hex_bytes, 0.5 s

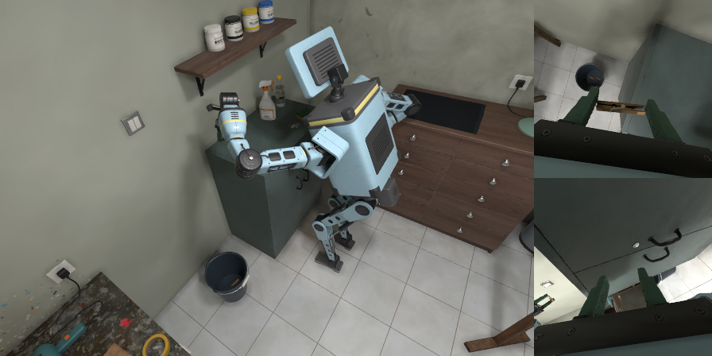R 304 1167 1421, -93 37 -6, 37 93 2, 46. L -278 790 1117, -29 95 15, 50 1 87, 72. Camera 1949, -6 70 71, 100 9 0

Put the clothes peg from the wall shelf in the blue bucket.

56270196D92E6F53C895D5FC609D0D8D25AF76B5FD
